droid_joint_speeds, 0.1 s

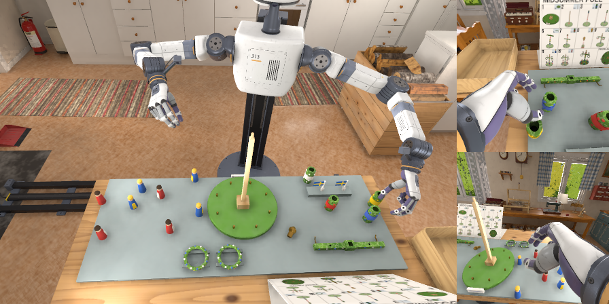R joints 42 80 -28 121 81 -39 48, 540 -265 314, 29 60 -74, 94 -3 35, 36, tips 15 21 125, 23 72 126, 6 73 126, -10 40 66, -21 39 60. L joints 17 76 -22 84 91 -36 32, 582 517 102, 27 -51 -82, -88 -47 0, 52, tips 15 -13 125, 24 -80 126, 6 -80 125, -10 -40 66, -21 -39 59. Torso joints 685. Base. Camera 1194 5 891, -68 -9 -72, -18 98 4

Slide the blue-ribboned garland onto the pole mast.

[-0.01, 0.03, 0.01, 0.02, 0.00, 0.02, 0.02, 0.63, 0.000, 0.000, 0.000, 0.000, 0.000, 0.000, 0.000, 0.000, 0.000, 0.000, 0.000, 0.000, 0.000, 0.000, 0.000, -0.03, 0.00, -0.01, 0.04, -0.05, 0.04, 0.06, 0.47, 0.000, 0.000, 0.000, 0.000, 0.000, 0.000, 0.000, 0.000, 0.000, 0.000, 0.000, 0.000, 0.000, 0.000, 0.000, 0.001, 0.000, 0.000, 0.00]
